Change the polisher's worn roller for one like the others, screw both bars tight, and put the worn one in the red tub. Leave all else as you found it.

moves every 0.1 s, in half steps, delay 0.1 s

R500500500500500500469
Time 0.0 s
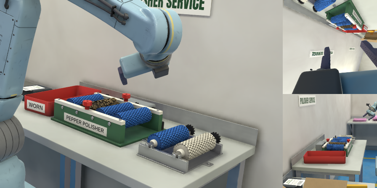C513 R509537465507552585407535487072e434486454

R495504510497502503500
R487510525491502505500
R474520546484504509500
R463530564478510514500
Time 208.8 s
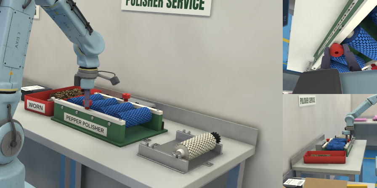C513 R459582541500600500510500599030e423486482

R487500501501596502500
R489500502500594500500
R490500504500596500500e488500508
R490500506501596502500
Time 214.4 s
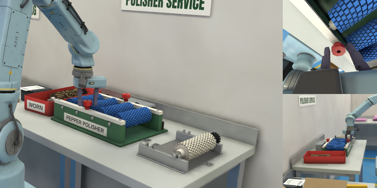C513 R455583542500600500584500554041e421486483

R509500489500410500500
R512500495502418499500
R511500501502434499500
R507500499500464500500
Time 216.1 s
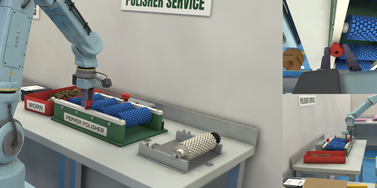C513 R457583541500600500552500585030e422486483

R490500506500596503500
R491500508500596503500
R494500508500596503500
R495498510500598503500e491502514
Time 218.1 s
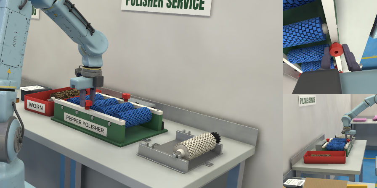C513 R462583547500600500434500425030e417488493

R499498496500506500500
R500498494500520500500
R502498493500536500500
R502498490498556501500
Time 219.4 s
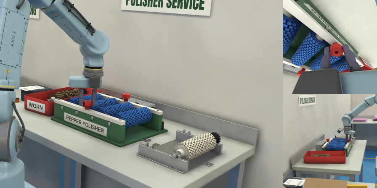C513 R463583545500600500404500473030e416488494

hold
hold
hold
R499490498
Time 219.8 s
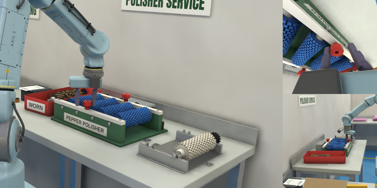C513 R463582545500600501404500474044e416488494

R502470499
R500440497
R496410495503500497500
R487402485510500494500
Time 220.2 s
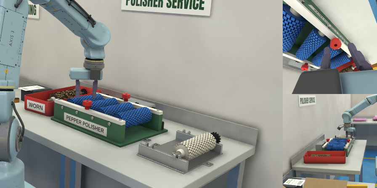C513 R463570545501600501403501474044e416486485

R476422473521502490500
R469438464526502488500
R463450461529500485500e516504351
R458460454534500481500e502514353
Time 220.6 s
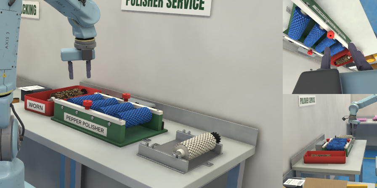C513 R457555538510597520404515476044e420484455

R462470459531500484500
R471480470522500489500
R484490485513500494500
R493496492
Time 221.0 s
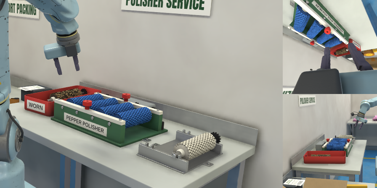C513 R450550531519591537406527480044e419487436

hold
hold
hold
hold
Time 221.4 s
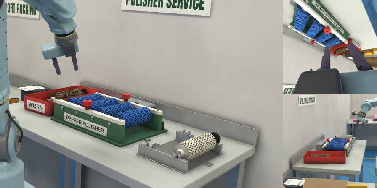C513 R450550530519591538406528480044e418488434

hold
hold
hold
hold
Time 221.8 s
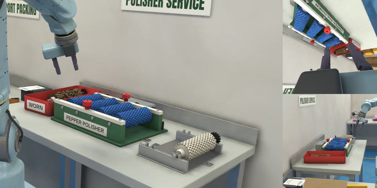C513 R450550530519591538406528480044e418488434

hold
hold
hold
hold
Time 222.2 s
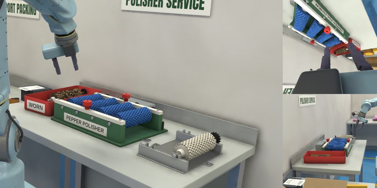C513 R450550530519591538406528480044e418488434

done
